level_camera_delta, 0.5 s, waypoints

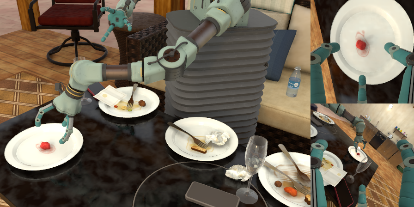R -191 431 1408, -16 7 -99, -98 -9 15, 142, tips 0 -82 147, 71 41 147, -71 41 147. L -340 639 907, -49 87 -8, 28 25 93, 99, tips 0 58 147, 50 -29 147, -50 -29 147. Camera 724, 0 51 86, 100 -1 0

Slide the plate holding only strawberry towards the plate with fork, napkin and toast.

R499500500 L501532499500500500501t500501501i500500500m500500500
